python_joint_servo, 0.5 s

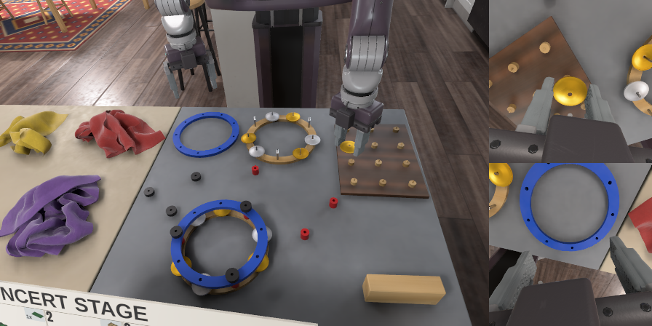R joints 9 27 36 119 -12 -2 -23, 314 -226 150, 0 1 -100, 43 -90 -1, 94. L joints -3 47 37 78 -2 19 -37, 460 172 86, 0 1 -100, -66 -75 -1, 41. Torso joints 799. Base. Camera 1015 57 592, -68 -17 -71, -14 98 -10
right.servo_j([0.152, 0.470, 0.623, 2.077, -0.203, -0.026, -0.398])
right.gripper.move(0.094)
left.servo_j([-0.047, 0.813, 0.644, 1.353, -0.027, 0.328, -0.643])
left.gripper.move(0.041)
torso.move(0.799)
base.move(0.000, 0.000, 0.000)

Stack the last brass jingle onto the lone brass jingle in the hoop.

right.servo_j([0.152, 0.471, 0.622, 2.078, -0.203, -0.028, -0.398])
left.servo_j([-0.314, 0.788, 0.679, 1.397, -0.007, 0.276, -0.395])
left.gripper.move(0.037)
